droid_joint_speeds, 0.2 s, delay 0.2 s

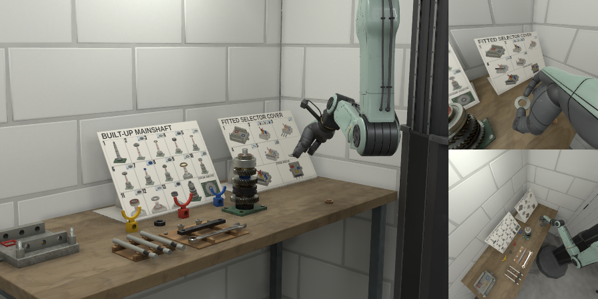R joints 94 -15 117 20 -57 22, 157 -439 992, 53 -19 -83, -32 -95 1, 19, tips 22 29 129, 23 82 131, 8 54 75, -14 51 67. Torso joints 823. Base. Camera 667 1478 1362, -14 -97 -17, -99 14 0

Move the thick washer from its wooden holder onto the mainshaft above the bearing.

[-0.52, 0.20, 0.07, 0.15, -0.29, -0.10, 0.96, 0.000, 0.000, 0.000, 0.000, 0.000, 0.000, 0.000, 0.000, 0.000, 0.000, 0.000, 0.000, 0.000, 0.000, 0.000, 0.00]
